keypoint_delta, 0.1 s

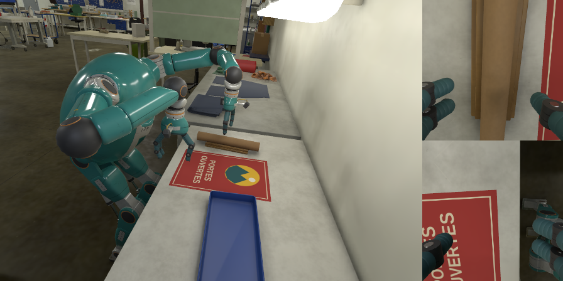R -91 448 708, 0 100 -1, -99 0 15, 79, tips 0 -49 146, 12 48 146, -12 48 146. L 109 456 988, -1 100 0, -25 0 -97, 76, tips 0 47 146, 12 -46 147, -12 -46 147. Base. Camera 554, 4 47 88, 100 -8 0

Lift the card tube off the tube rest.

R499499501505501499496501501t500499500i500501500m500501500 L499500501499499496501499504t500501500i500500500m500500500 B507494502
